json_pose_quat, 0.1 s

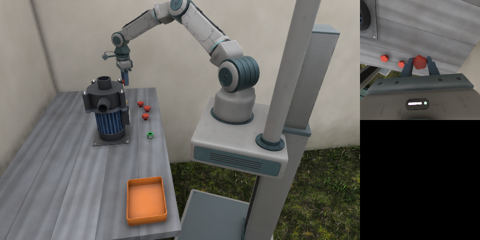R 648 -231 911, 0 1 -100, 72 -70 -1, 36. Base. Camera 30 814 1401, 24 -82 -52, -96 -29 2
{"arm": {"position": [0.648, -0.231, 0.911], "rotation": [0.003, -0.921, -0.389, 0.000], "gripper": 0.036}, "base": [0.000, 0.000, 0.000]}

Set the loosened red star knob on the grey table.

{"arm": {"position": [0.654, -0.241, 0.849], "rotation": [0.002, -0.987, -0.159, -0.001], "gripper": 0.026}}
